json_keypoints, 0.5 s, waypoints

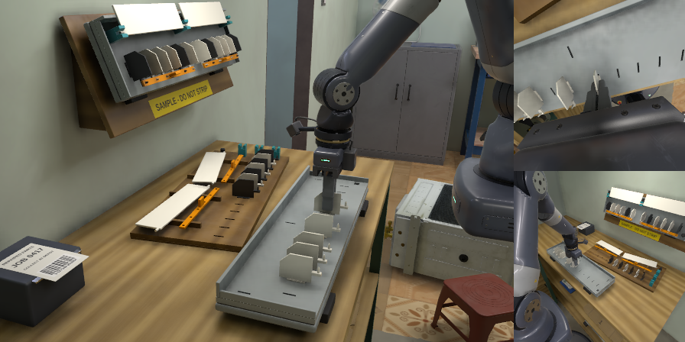R 414 217 81, 0 0 -100, -1 -100 0, 1. Base. Camera 265 1096 467, 30 -89 -34, -94 -33 2
{"arm": {"points": [414.8, 217.1, 201.4, 414.4, 227.4, 81.4, 414.2, 205.9, 81.5]}, "base": [0.0, 0.0, 0.000]}

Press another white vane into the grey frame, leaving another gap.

{"arm": {"points": [416.0, 216.1, 194.7, 415.4, 226.3, 74.7, 415.4, 205.9, 74.8]}, "base": [-0.4, 0.3, 0.000]}
